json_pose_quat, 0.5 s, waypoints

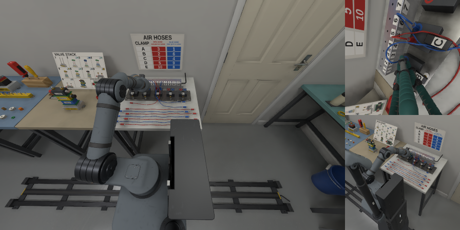R 157 -682 927, -1 -72 -69, -87 35 -35, 15. Base. Head -89 52. Camera -59 94 1546, 1 -62 -79, -100 -1 0
{"arm": {"position": [0.157, -0.682, 0.927], "rotation": [0.199, 0.460, -0.797, 0.337], "gripper": 0.015}, "base": [0.000, 0.000, 0.000], "head": [-1.560, 0.908]}

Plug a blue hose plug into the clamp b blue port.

{"arm": {"position": [0.157, -0.681, 0.911], "rotation": [0.198, 0.460, -0.798, 0.335], "gripper": 0.000}, "head": [-1.559, 0.908]}
